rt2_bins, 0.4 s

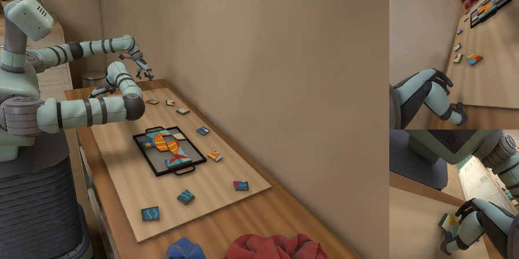R 380 94 34, 0 -1 -100, -81 59 0, 26, tips 13 12 91, 13 66 92, 5 37 62. L 653 239 76, -1 -1 -100, -62 78 0, 27, tips 13 -12 91, 13 -66 92, 6 -37 62. Base. Camera 194 -1001 627, 46 70 -54, 86 -49 10

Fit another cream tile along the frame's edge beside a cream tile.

0 126 135 124 128 128 131 170 128 128 128 128 128 128 128 128 128 128 128 128 128 128 128 170 128 128 128 128 128 128 128 128 128 128 128 128
